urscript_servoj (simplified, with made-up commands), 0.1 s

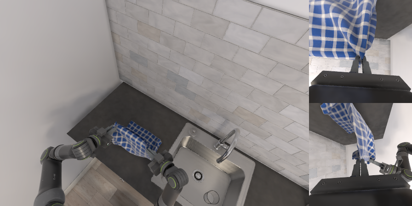R joints 49 -15 107 43 -104 -24, 529 101 460, 23 86 -45, -97 26 0, 2. L joints 28 57 139 38 -93 45, 521 334 458, 88 3 -47, -4 100 0, 9. Torso joints 760. Camera 313 -25 1267, 49 28 -83, 56 -83 6
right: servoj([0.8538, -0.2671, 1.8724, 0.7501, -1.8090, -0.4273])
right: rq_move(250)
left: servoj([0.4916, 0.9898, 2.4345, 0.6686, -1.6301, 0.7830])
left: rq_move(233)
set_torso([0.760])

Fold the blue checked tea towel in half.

right: servoj([0.8008, -0.2881, 1.8186, 0.6853, -1.8083, -0.5255])
right: rq_move(255)
left: servoj([0.4597, 0.8760, 2.3686, 0.6346, -1.6715, 0.6791])
left: rq_move(243)
